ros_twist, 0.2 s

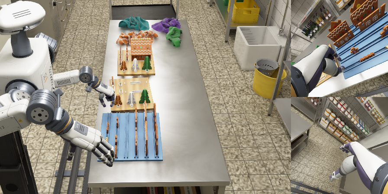R 366 -507 1430, 0 0 -100, 100 0 0, 96, tips 15 -12 123, 21 106 124, 4 106 125, -13 107 122, -28 104 102. L 331 350 965, 1 0 -100, -100 -4 -1, 11, tips 15 -28 124, 15 -65 125, 6 -43 74, -10 -40 66, -21 -39 60. Base. Camera 511 -1254 2189, 1 81 -59, 100 -1 1

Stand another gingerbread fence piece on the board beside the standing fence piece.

right_twist: {linear: {x: 0.000, y: 0.000, z: 0.000}, angular: {x: 0.00, y: 0.00, z: 0.00}}
right_gripper: {position: 0.096}
right_thumb: {thumb_x: 0.000, thumb_y: 0.000, thumb_z: 0.000}
right_index: {index_x: 0.000, index_y: 0.000, index_z: 0.000}
right_middle: {middle_x: 0.000, middle_y: 0.000, middle_z: 0.000}
right_ring: {ring_x: 0.000, ring_y: 0.000, ring_z: 0.000}
right_little: {little_x: 0.000, little_y: 0.000, little_z: 0.000}
left_twist: {linear: {x: 0.004, y: -0.201, z: -0.072}, angular: {x: -0.01, y: 0.04, z: -0.08}}
left_gripper: {position: 0.010}
left_thumb: {thumb_x: 0.000, thumb_y: 0.000, thumb_z: 0.000}
left_index: {index_x: 0.000, index_y: 0.000, index_z: 0.000}
left_middle: {middle_x: 0.000, middle_y: 0.000, middle_z: 0.000}
left_ring: {ring_x: 0.000, ring_y: 0.000, ring_z: 0.000}
left_little: {little_x: 0.000, little_y: 0.000, little_z: 0.000}
cmd_vel: {linear: {x: 0.000, y: 0.000}, angular: {z: 0.00}}
